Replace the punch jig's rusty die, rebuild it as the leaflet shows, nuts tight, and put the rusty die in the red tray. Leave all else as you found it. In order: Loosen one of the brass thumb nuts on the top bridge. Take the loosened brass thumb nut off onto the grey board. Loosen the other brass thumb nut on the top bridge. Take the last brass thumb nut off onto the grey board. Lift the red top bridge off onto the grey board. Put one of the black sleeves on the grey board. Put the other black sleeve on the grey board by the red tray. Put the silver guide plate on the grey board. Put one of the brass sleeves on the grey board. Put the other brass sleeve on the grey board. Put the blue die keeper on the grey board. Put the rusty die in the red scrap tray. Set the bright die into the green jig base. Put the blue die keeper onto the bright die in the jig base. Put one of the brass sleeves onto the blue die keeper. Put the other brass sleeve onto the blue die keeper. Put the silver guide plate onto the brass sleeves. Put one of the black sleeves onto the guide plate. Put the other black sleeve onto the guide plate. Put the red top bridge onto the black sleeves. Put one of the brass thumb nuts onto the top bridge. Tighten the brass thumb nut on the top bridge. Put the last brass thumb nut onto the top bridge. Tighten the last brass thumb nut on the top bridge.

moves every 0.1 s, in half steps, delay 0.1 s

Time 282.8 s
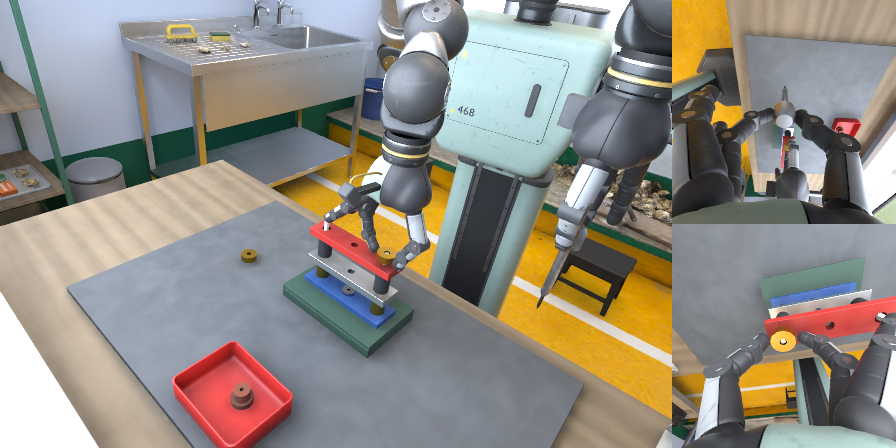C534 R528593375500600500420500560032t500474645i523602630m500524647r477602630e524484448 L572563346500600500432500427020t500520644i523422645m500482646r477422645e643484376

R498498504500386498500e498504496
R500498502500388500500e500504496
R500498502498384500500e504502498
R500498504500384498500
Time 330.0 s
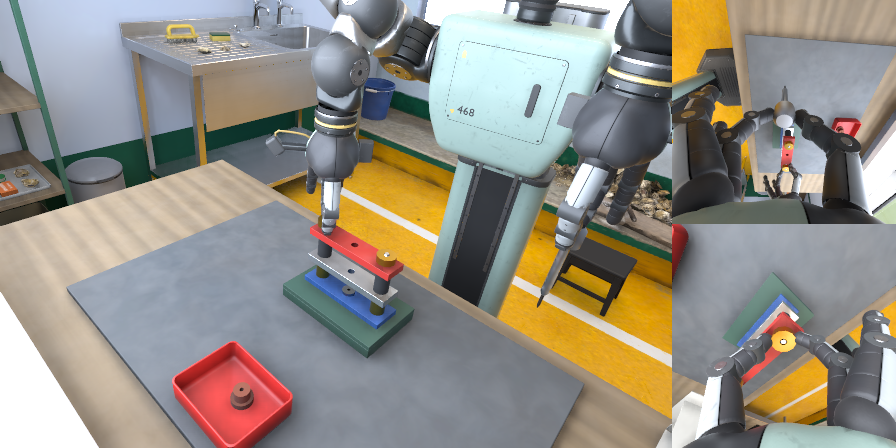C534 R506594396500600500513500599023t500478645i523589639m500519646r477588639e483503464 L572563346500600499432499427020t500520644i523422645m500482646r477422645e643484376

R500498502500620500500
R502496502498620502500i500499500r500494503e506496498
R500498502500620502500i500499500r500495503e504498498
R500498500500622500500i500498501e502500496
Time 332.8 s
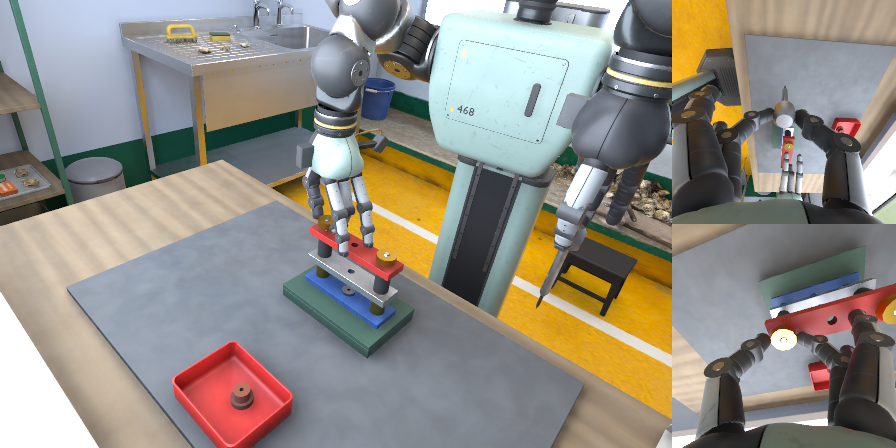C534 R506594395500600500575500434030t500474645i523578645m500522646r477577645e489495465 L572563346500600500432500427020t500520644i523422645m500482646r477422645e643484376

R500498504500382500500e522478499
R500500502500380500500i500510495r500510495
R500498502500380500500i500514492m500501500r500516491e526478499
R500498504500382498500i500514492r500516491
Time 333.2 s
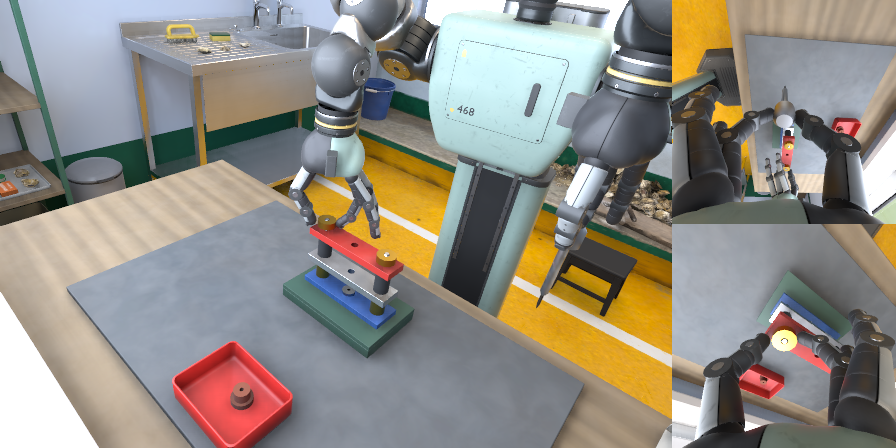C534 R506594395500600500599500516031t500474645i523582643m500523646r477582643e494490465 L572563346500600499432499427020t500520644i523422645m500482646r477422645e643484376

R500498504500382498500i500510494e512492497
R500498502500384500500i500509494r500507495
R500500502498388500500i500508494r500507495e500502496
R500500502500388500500i500506495r500507495
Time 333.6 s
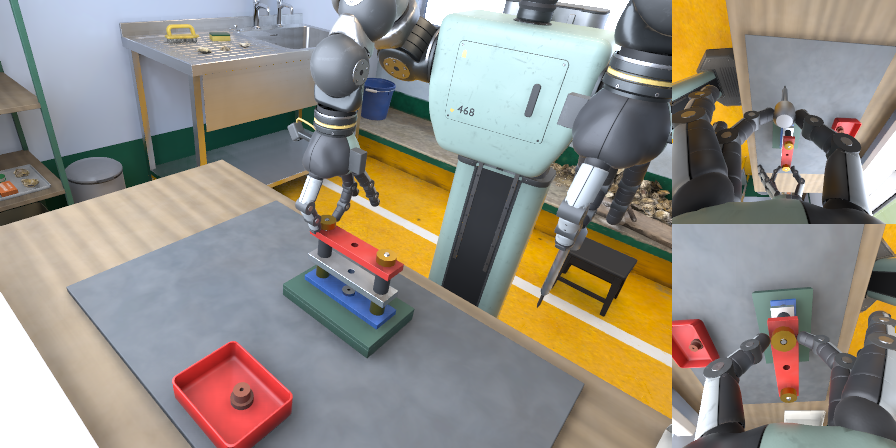C534 R506594396500600500551500586032t500474645i523596635m500523646r477595635e496488465 L572563346500600499432499427020t500520644i523422645m500482646r477422645e643484376

R500498504500386500500i500505496r500505496e498504496
R500498502500386500500i500503497r500502498
R500498502500384498500i500502498r500502498e496506498
R500498502500386500500i500501499e496506496
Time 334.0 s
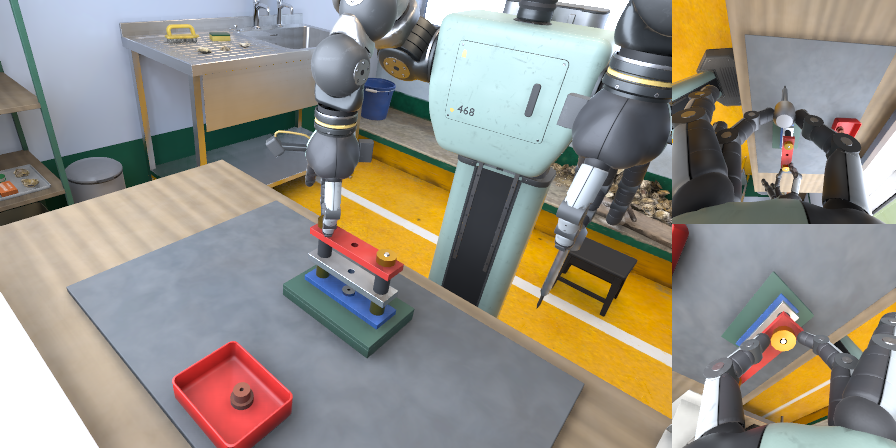C534 R506594396500600500468500595032t500474645i523601631m500523646r477600631e496488465 L572563346500600499432500427020t500520644i523422645m500482646r477422645e643484376

R500498502500388500500i500504497r500503497e498504496
R500500502500388500500e498504496
R500500502500386498500i500502498e500504496
R500498502500388498500e498504496
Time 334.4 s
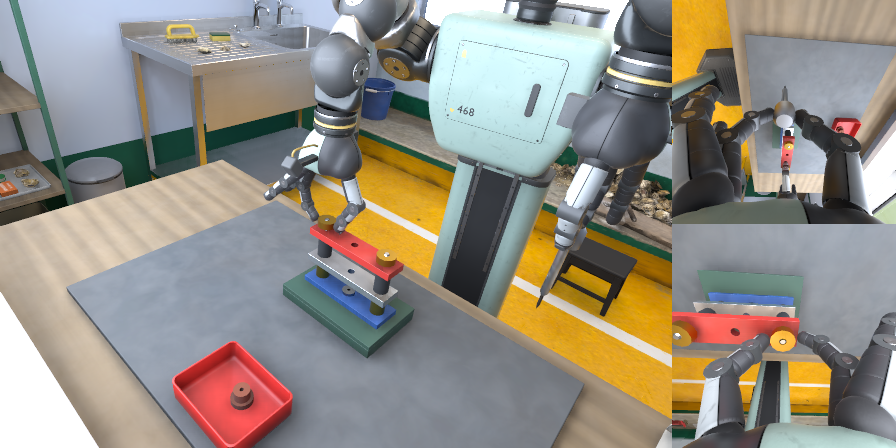C534 R506594395500600500408500539032t500474645i523603629m500523646r477600631e496488465 L572563346500600499432500427020t500520644i523422645m500482646r477422645e643484376

R500498502500386500500r500504497
R500498502500384500500
R502498502500406500500r500502498
R502498502498450500500
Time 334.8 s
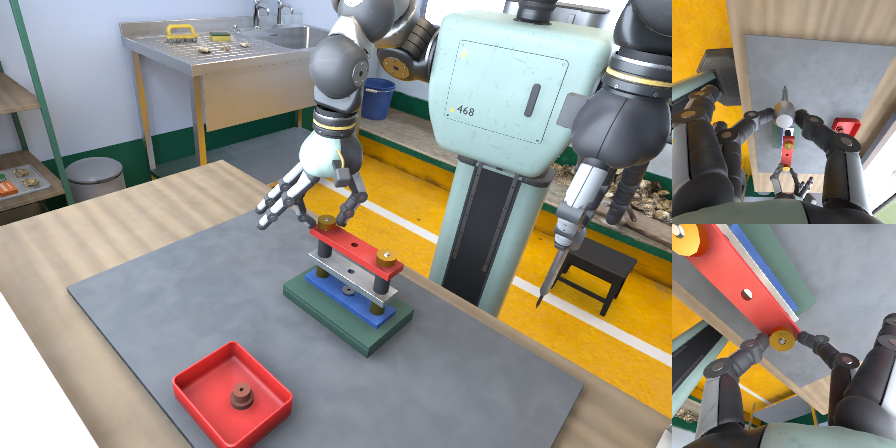C534 R506594395500600500410500457032t500474645i523603629m500523646r477603629e499486465 L572563346500600499432500427020t500520644i523422645m500482646r477422645e643484376

R500498504500486500500
hold
hold
R500500502498502500500t500504499m500497500
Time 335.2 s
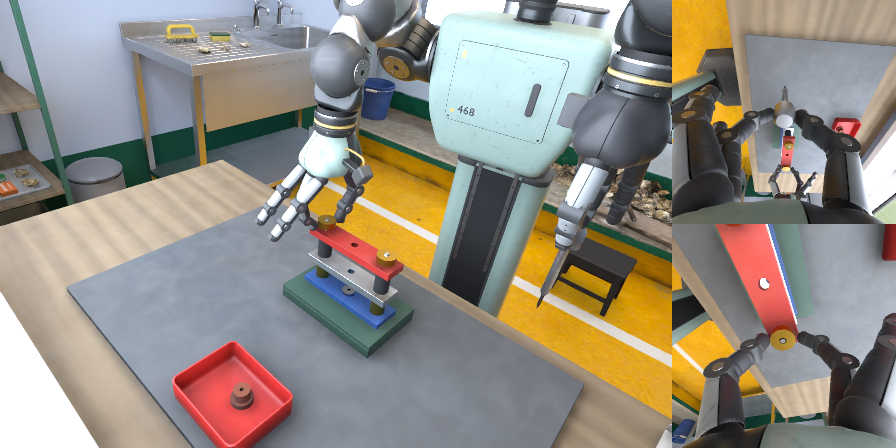C534 R506594395500600500416500445032t500474645i523603629m500523646r477603629e499486465 L572563346500600500432500427020t500520644i523422645m500482646r477422645e643484376

R500498502498504500500t500506499m500495500
R502498504500506500500
R500498502500514500500t500500499m500495500
R500500502500552500500t500501500m500499500e474524495
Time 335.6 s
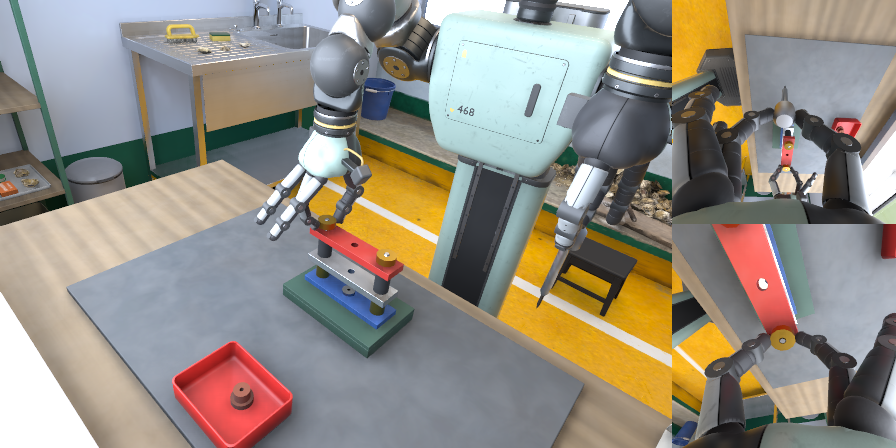C534 R506594395500600500413500450025t500477645i523603629m500520647r477603629e499486465 L572563346500600499432499427020t500520644i523422645m500482646r477422645e643484376

R500498502500594500500t500504499i500498502m500495498r500498501e446550495
R500498502500614500500t500508498i500494505m500490496r500494505
R498498504500620500500t500510497m500487495r500494505
R500498504500620502500i500494505r500494505
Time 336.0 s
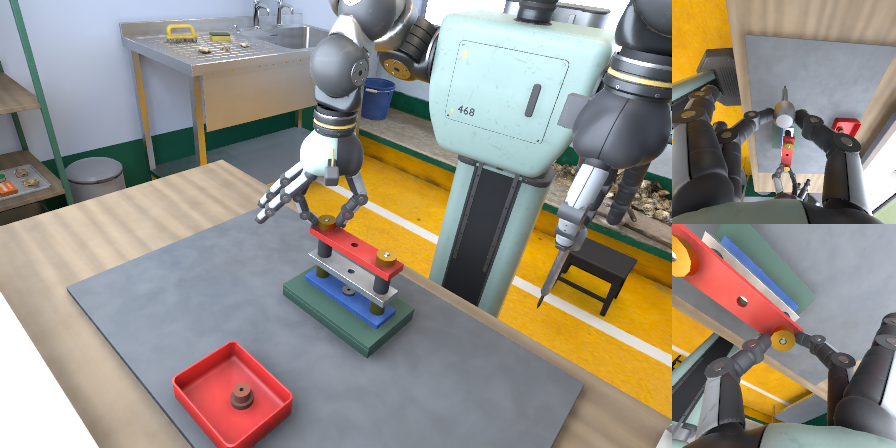C534 R506594395500600500401500514024t500477645i523600632m500519646r477599632e489494465 L572563346500600500432500427020t500520644i523422645m500482646r477422645e643484376

R502498502500620502500i500494505r500494505
R500498502500620500500i500494505r500493505
R500498502498620500500i500493505r500493504
R500498502500620502500r500493504e492514494
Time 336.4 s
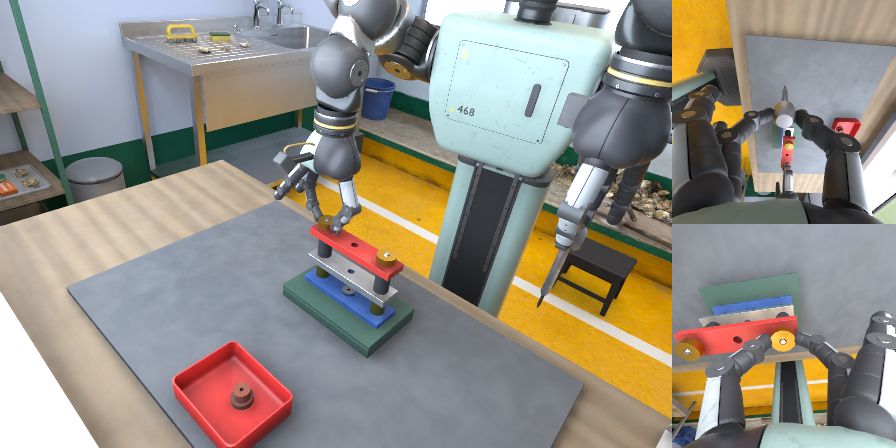C534 R506594396500600500459500591024t500477645i523592638m500519646r477591638e485500465 L572563346500600499432499427020t500520644i523422645m500482646r477422645e643484376

R500498502500620502500r500493504
R500498502500622500500i500497502r500493504e492516494
R500498502500618500500i500496502r500493504e494512496
R500498502500618500500r500493503e502500496
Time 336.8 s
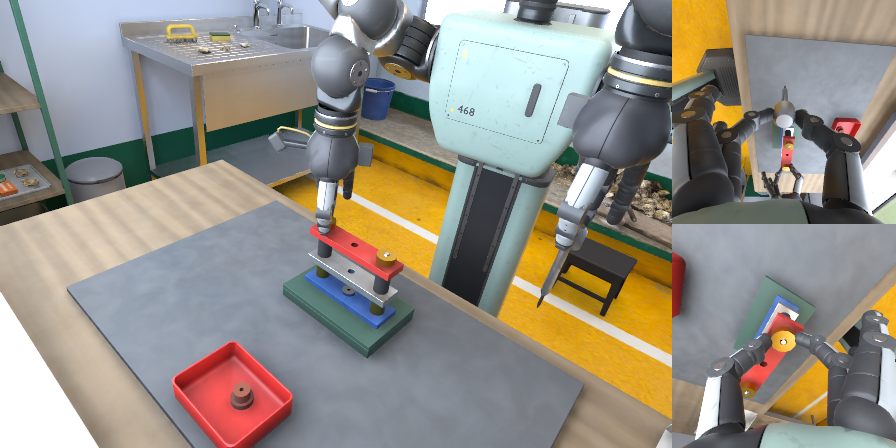C534 R506594396500600500535500594024t500478645i523588640m500519646r477584642e483503464 L572563346500600500432499427020t500520644i523422645m500482646r477422645e643484376

R500498502500620502500
R500498502500618502500i500496502m500487496e500506496
R500498502500622500500e508492498
R500496502498618500500t500507498i500496502
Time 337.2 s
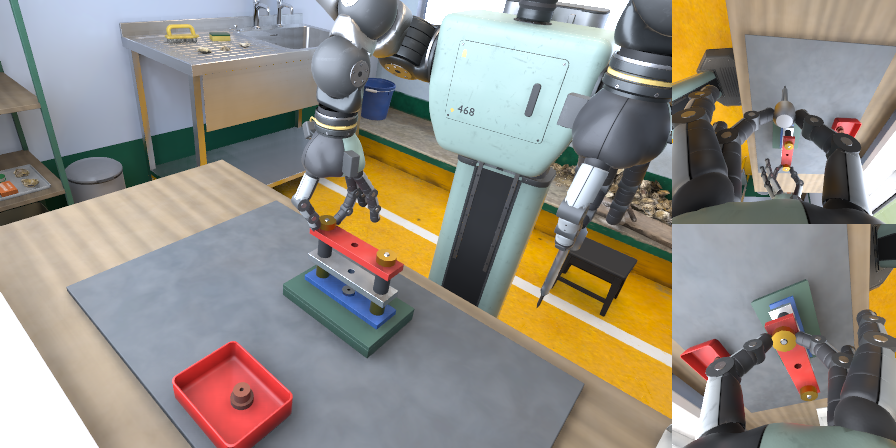C534 R506594396500600500595500531024t500479644i523584643m500520646r477578645e483502464 L572563346500600500432500427020t500520644i523422645m500482646r477422645e643484376

R500498502498618500500e500504496
R500498502500620500500i500497501m500486495e506498496
R500498500500618500500
R500498500500618500500i500497501e504498496
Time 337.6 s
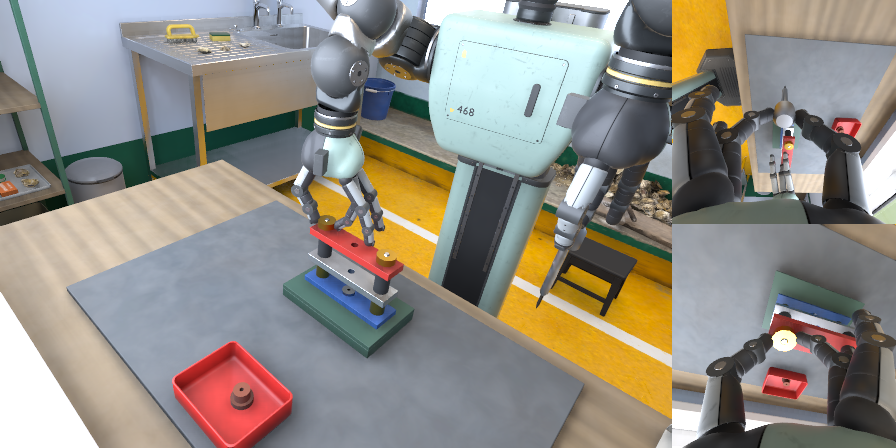C534 R506594396500600500584500446024t500478645i523580644m500520646r477578645e483503464 L572563346500600499432500427020t500520644i523422645m500482646r477422645e643484376

R498498502500618500500
R498498502500620502500e506494496
R498498502500622500500e504496498
R498496502500620500500
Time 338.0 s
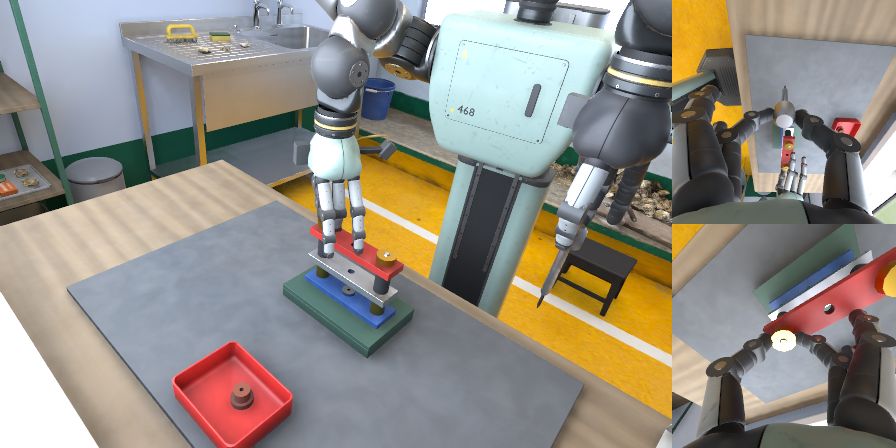C534 R506594395500600500512500401024t500478645i523578645m500519646r477578645e483502464 L572563346500600499432500427020t500520644i523422645m500482646r477422645e643484376

R498498502500612500500
R498498502500572502500e496510496 Lt500488496m500520491
hold
hold
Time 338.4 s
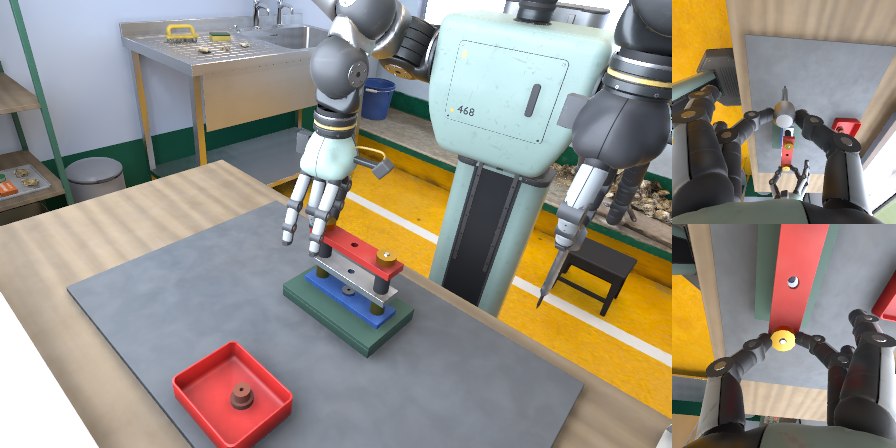C534 R506594395500600500449500414024t500477645i523578645m500518646r477578645e482505463 L572563346500600500432500427020t500520644i523422645m500483646r477422645e643484376

hold
R498498502498498500500t500507498m500491497
R500498502498488500500t500502499m500497499
R500498502500448500500t500499500m500501500
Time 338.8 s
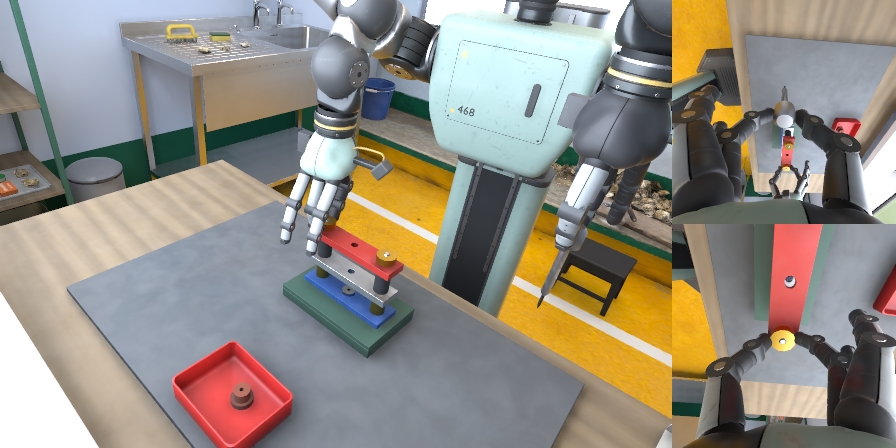C534 R506594395500600500451500413024t500477645i523578645m500519646r477578645e482505464 L572563346500600499432499427020t500521645i523422645m500483646r477422645e643484376

R500498502500406500500e512484499
R500498502500388500500t500499500m500501500
R502498504500384500500t500499500m500501500e516478499
R502498504500384500500t500498500i500502499m500502500r500502499
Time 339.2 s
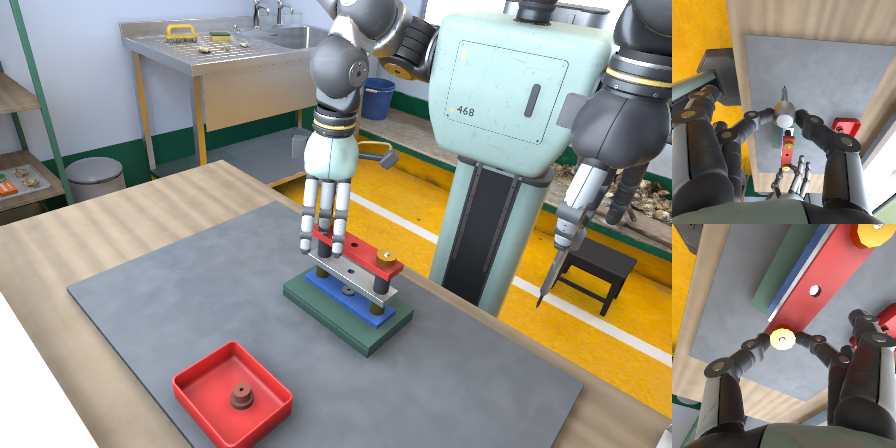C534 R506594395500600500514500401028t500475645i523578645m500521646r477578645e484501464 L572563346500600500432500427020t500521645i523422645m500483646r477422645e643484376

R502498504500382500500t500499500m500502500
R502498504502384500500e520480499
R502498504502384500500
R500498502500384500500e522478499
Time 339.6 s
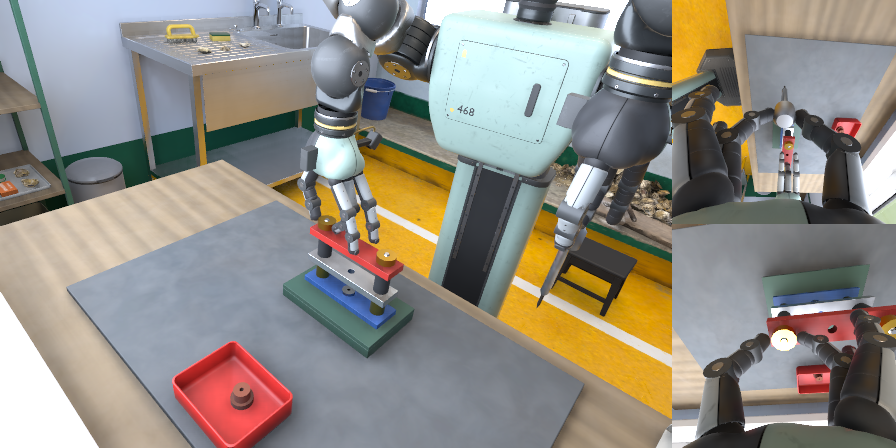C534 R506594395500600500584500446031t500474645i523579644m500523647r477579644e488496465 L572563346500600500432500427020t500521645i523422645m500483646r477422645e643484376

R500500502500384498500i500508496r500508496e510488499
R500498504500386498500i500515491r500512494
R500500504500384500500i500516491r500512493e498502496
R500498502500384500500i500511493r500511493
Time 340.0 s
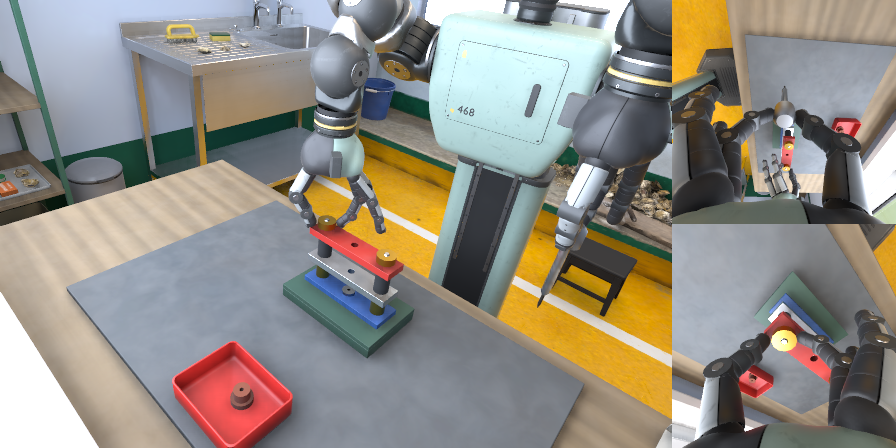C534 R506594396500600500595500530031t500474645i523589639m500523647r477588640e490494465 L572563346500600499432500427020t500521645i523422645m500483646r477422645e643484376

R500500502500386500500i500508494m500501500r500510493e502500496
R502498502500386500500i500505496r500508494e500504498
R500498504500386500500i500507494r500506495
R500498504500384500500r500504497e498504498
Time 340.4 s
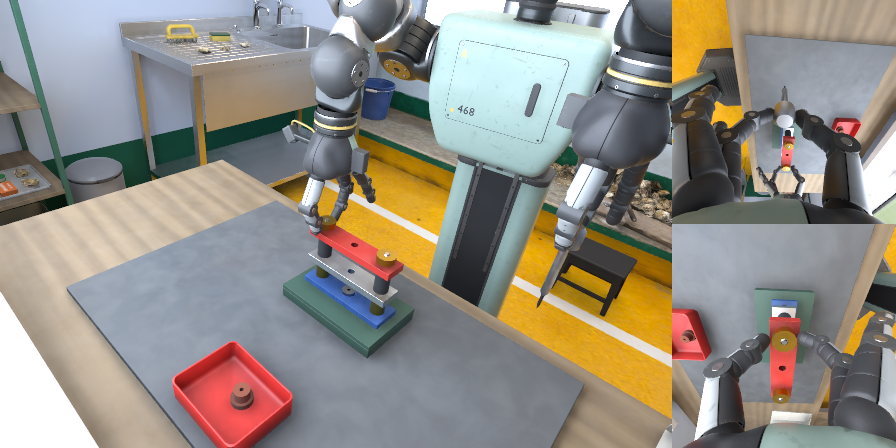C534 R506594396500600500530500595032t500474645i523599633m500524647r477599632e490493465 L572563346500600500432500427020t500521645i523422645m500483646r477422645e643484376

R500498504500382500500i500504497r500503498
R500500502500384498500e498504496
R500498502500384500500e500504496
R500498502500386500500e498506496
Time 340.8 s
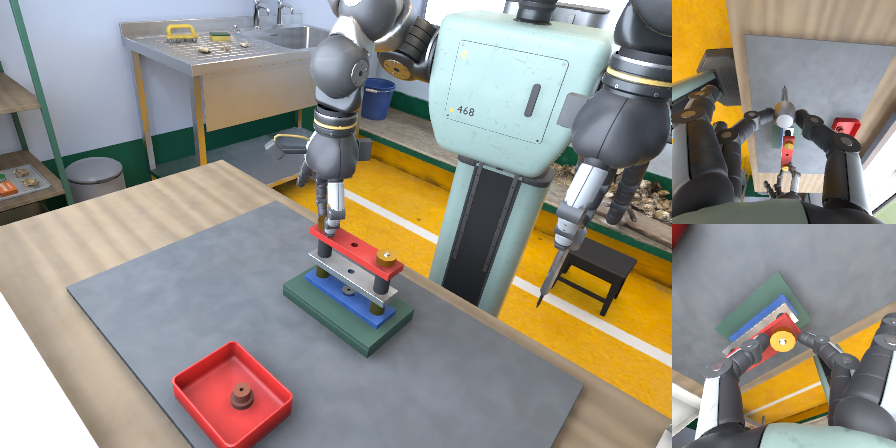C534 R506594396500600500446500584032t500474645i523602630m500524647r477602629e490494465 L572563346500600500432500427020t500521645i523422645m500483646r477422645e643484376

R500498502500394500500
R500498502500432500500
hold
hold
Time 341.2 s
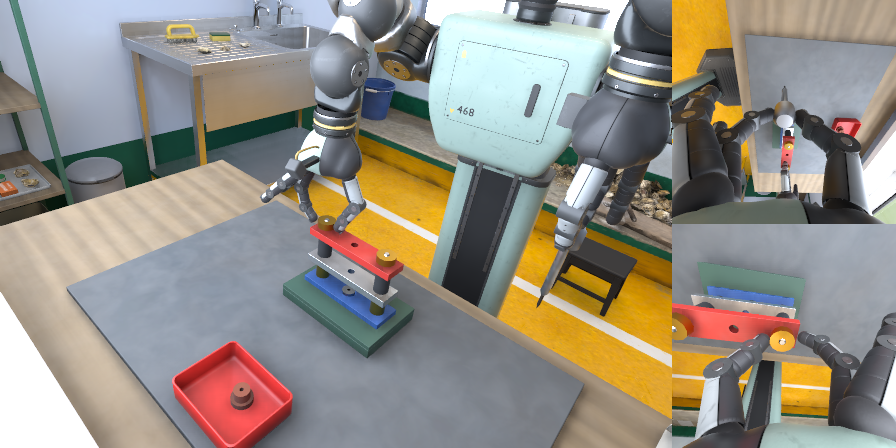C534 R506594396500600500411499546032t500474645i523602629m500524647r477602630e491493465 L572563346500600499432500427020t500521645i523422645m500483646r477422645e643484376

hold
Rt500504500m500497500r500500499
R502500502500504500500t500506500m500495500
R502498502500506500500
R502498502500512500500t500500499m500495500
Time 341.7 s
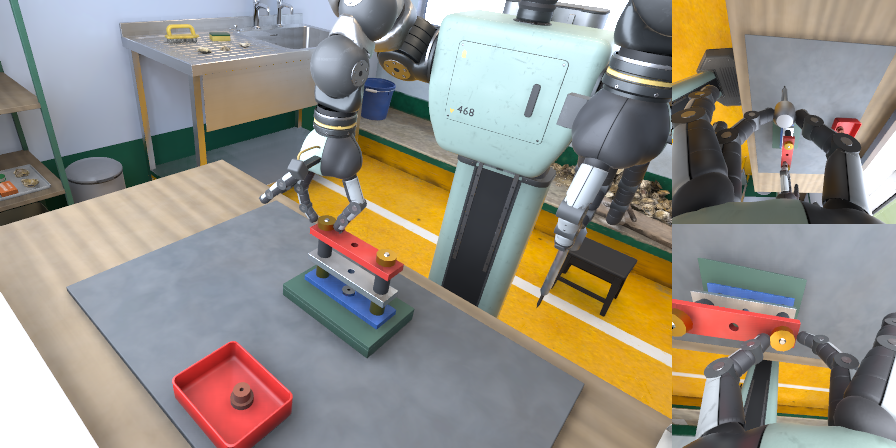C534 R506594395500600500412500548027t500477645i523602629m500521647r477599632e491493465 L572563346500600499432500427020t500521645i523422645m500483646r477422645e643484376

R500498504498550500500t500502499m500499499
R500500504498592500500t500506498i500499501m500493498r500503497
R500500504500610500500t500510497i500494505m500488495r500501500
R500498502500612500500t500512497m500485495r500497502e486522493
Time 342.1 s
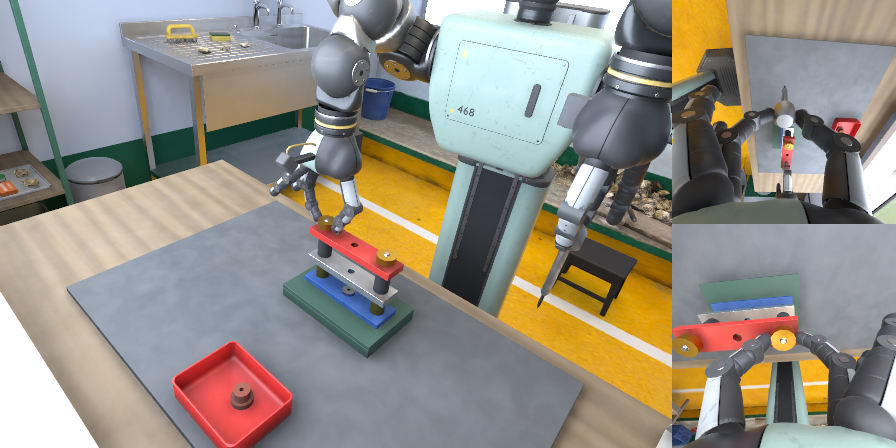C534 R506594396500600500443500582025t500477645i523602630m500520646r477598633e487497465 L572563346500600499432500427020t500521645i523422645m500483646r477422645e643484376

R502498502500616500500i500494505r500495504
R502498502500616500500i500494505r500494505
R500498502500614500500i500494505r500493505e488520493
R500498502500612500500i500493505
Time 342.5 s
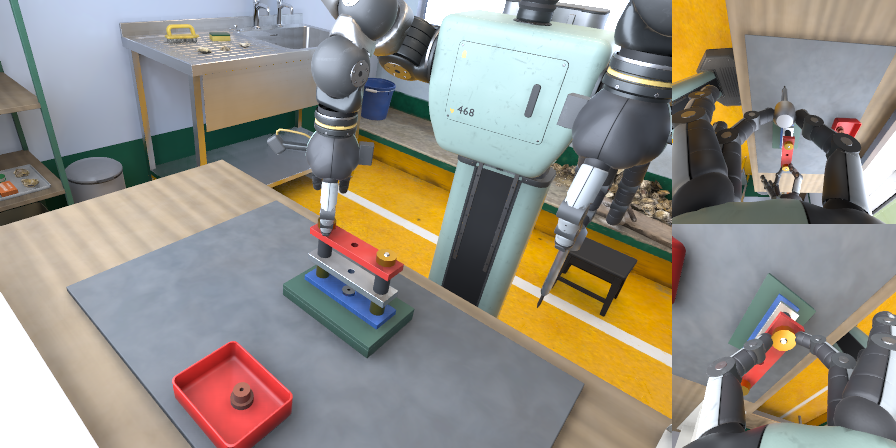C534 R506594396500600500535500594023t500479645i523594636m500520646r477592638e484501464 L572563346500600499432500427020t500521645i523422645m500483646r477422645e643484376

R502498502500612502500e496510494
R502498502500616502500r500496502e502500496
R502498502500614500500i500497502r500496502
R502498502500612500500i500496502r500496502e502500498
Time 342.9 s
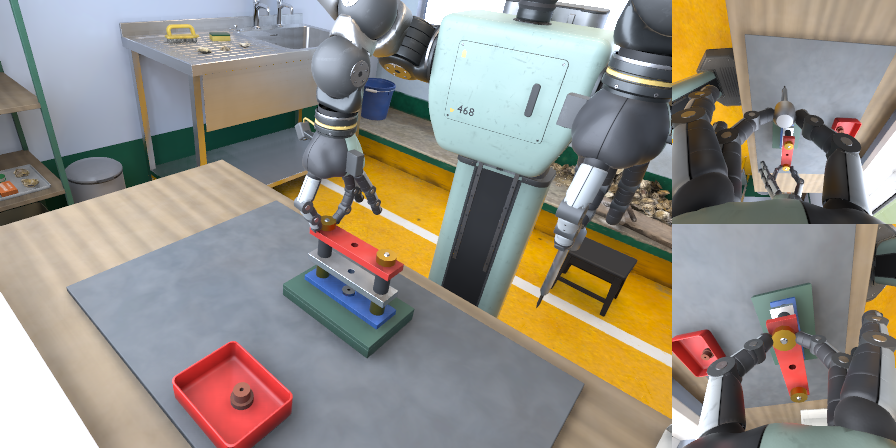C534 R506594396500600500589500546024t500479645i523589640m500520646r477587641e483503464 L572563346500600499432500427020t500521645i523422645m500483646r477422645e643484376

R500498502500614500500r500495503e504498498
R502498502500614500500e504496498
R502498502498616500500i500497502r500496502e502500498
R500498502500616502500i500496502r500498501
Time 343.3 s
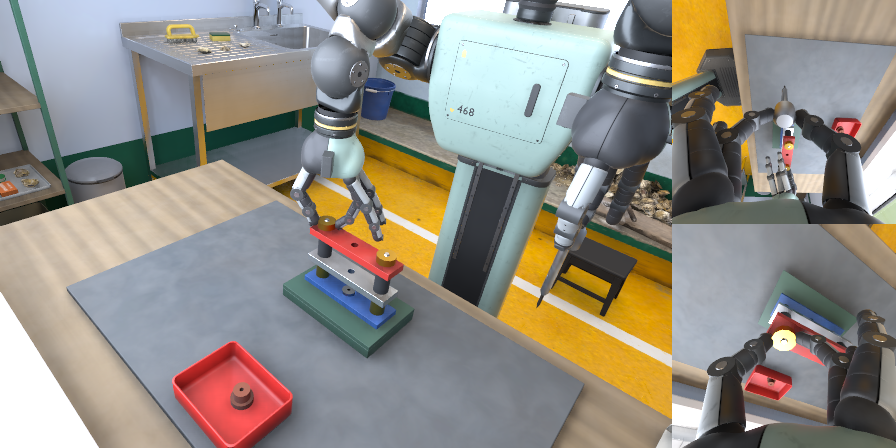C534 R506594396500600500589500454024t500479645i523585642m500520646r477582644e483502464 L572563346500600499432499427020t500521645i523422645m500483646r477422645e643484376

R500498502500614500500e502502496
R500498500500614500500e502500498
R500498502500614500500e502500496
R500498502498616500500i500498501r500499500e502500496
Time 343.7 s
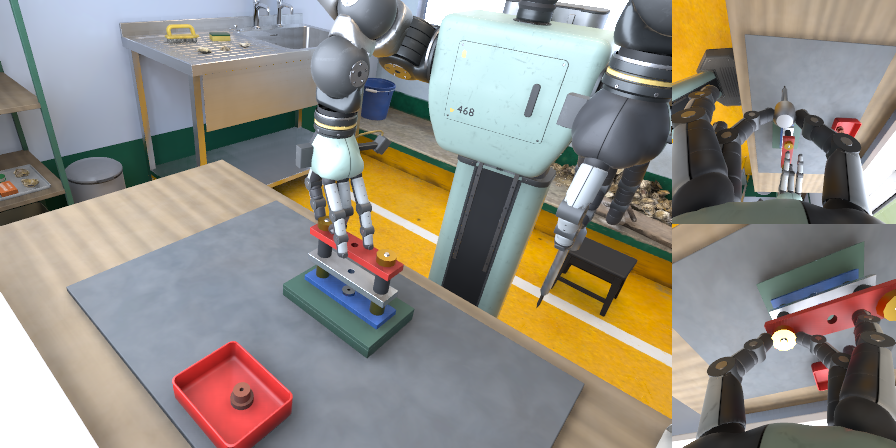C534 R506595395500600500534500406024t500478645i523581644m500520646r477581644e483503464 L572563346500600499432500427020t500521645i523422645m500483646r477422645e643484376

R500498502498614502500
R504498502500608500500e494516492
R502498502500568500500t500510496r500498501
R500498502500526500500
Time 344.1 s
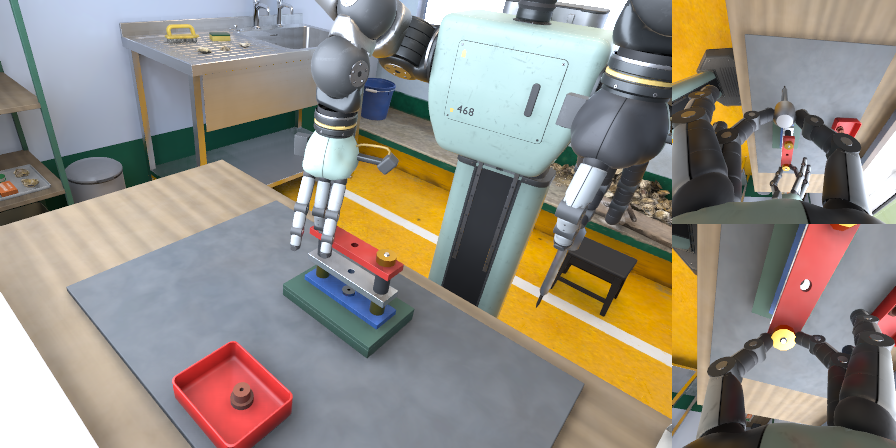C534 R506594395500600500457500410023t500479645i523579645m500519646r477580644e482504464 L572563346500600499432500427020t500521645i523422645m500483646r477422645e643484376

hold
hold
Rt500505499m500493498
Rt500500501m500500501r500501500
Rt500499500m500501500
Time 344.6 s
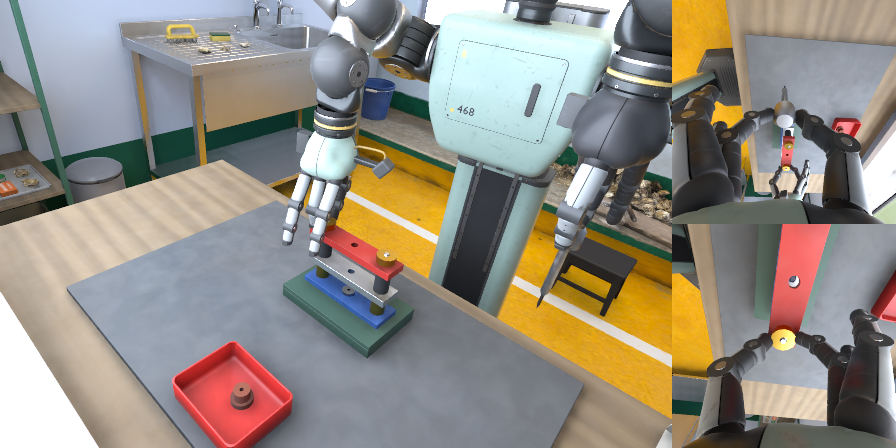C534 R506594395500600500454500411024t500478645i523579645m500519646r477578645e482504464 L572563346500600499432500427020t500521645i523422645m500483646r477422645e643484376

L496498506
R498486504t500499499m500501499 L477496519
R495472510e509478514 L452494537
R480466531t500495500i500502499m500505500r500501499e504466536 L431492552
